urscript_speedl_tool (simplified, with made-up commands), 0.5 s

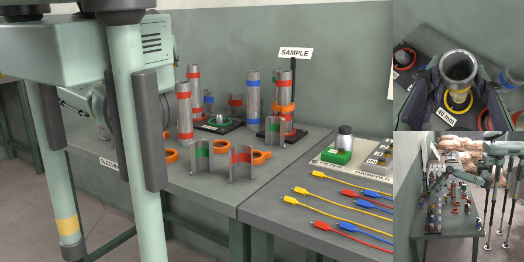R -114 212 1358, 7 63 77, 100 0 -10, 39. Base. Camera 412, -2 34 94, 100 5 0

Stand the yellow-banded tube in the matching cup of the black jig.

speedl(in_tool([-0.039, -0.001, 0.033, 0.00, 0.00, 0.00]), a=5)
rq_move(205)
set_base([0.000, 0.000, 0.000])
